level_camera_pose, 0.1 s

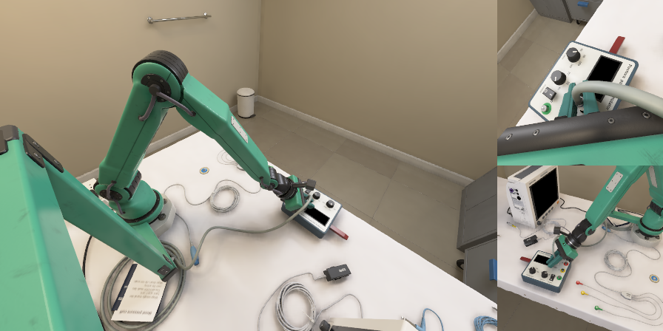R 219 526 324, 74 67 4, -3 9 -100, 11. Camera 588, 0 72 70, 100 0 0
R555632331574567504497509400011

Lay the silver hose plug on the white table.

R553634332562579504495509401000
